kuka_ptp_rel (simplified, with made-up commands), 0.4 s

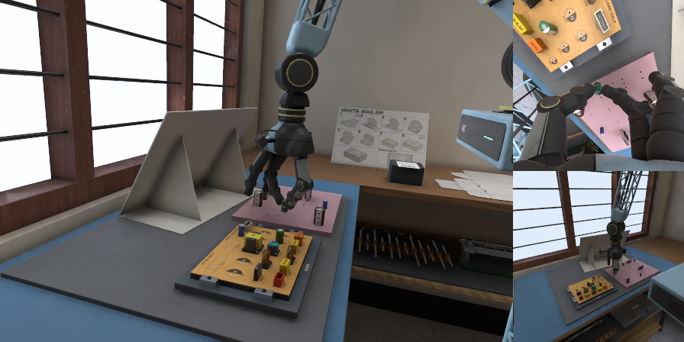R joints -5 35 7 130 -16 15 55, 537 89 90, 1 0 -100, 87 -49 1, 10, tips 0 -19 175, 30 94 176, 0 15 177, -30 95 176. Torso joints 597. Base. Camera 346 827 330, 33 -92 -23, -94 -35 6

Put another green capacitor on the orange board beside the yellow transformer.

PTP_REL {A1 -1.07, A2 1.05, A3 5.68, A4 -1.32, A5 -11.69, A6 0.47, A7 -17.14}
GRIP(0.0)
